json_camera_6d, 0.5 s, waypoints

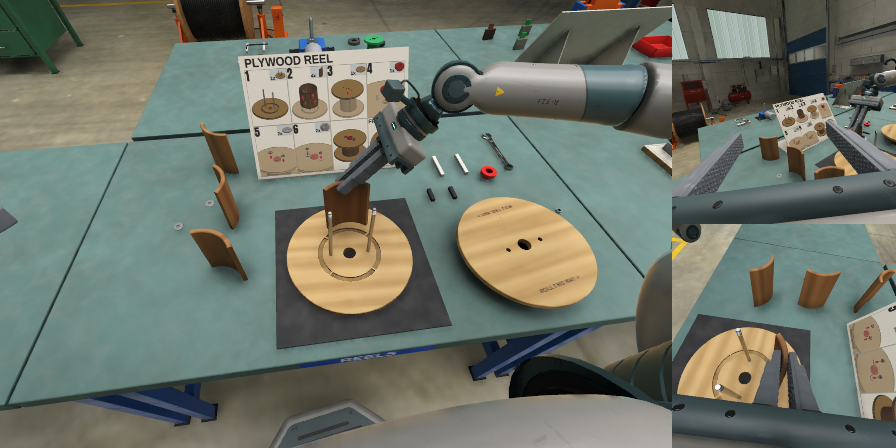R 16 -81 611, -66 52 54, -13 -79 61, 11. L -416 -26 334, 43 -66 61, 90 31 -30, 128. Base. Camera 1448, 0 -61 -79
{"right": {"position": [0.016, -0.081, 0.611], "rotation": [-0.738, -0.332, -0.588, -0.129, -0.786, 0.605], "gripper": 0.011}, "left": {"position": [-0.416, -0.026, 0.334], "rotation": [-0.013, -0.679, -0.734, 0.900, 0.311, -0.304], "gripper": 0.128}, "base": [0.000, 0.000, 0.000]}

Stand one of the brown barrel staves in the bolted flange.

{"right": {"position": [0.017, -0.063, 0.614], "rotation": [-0.738, -0.332, -0.587, -0.128, -0.786, 0.605], "gripper": 0.001}, "left": {"position": [-0.416, -0.026, 0.334], "rotation": [-0.013, -0.679, -0.734, 0.900, 0.312, -0.304], "gripper": 0.128}, "base": [0.000, 0.000, 0.000]}
